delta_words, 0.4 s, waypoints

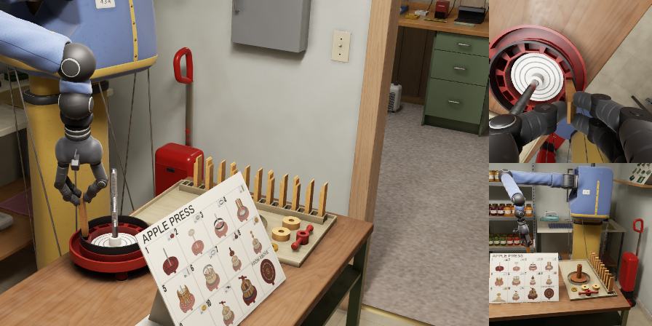R -373 751 1598, -3 98 21, -100 -3 -3, 3, tips 0 -14 176, 15 11 178, -15 12 178. Camera 948, 2 37 93, 100 -5 0

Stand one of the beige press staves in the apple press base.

R down 6 tipaway 0 close 2t500510496i500492497m500492496
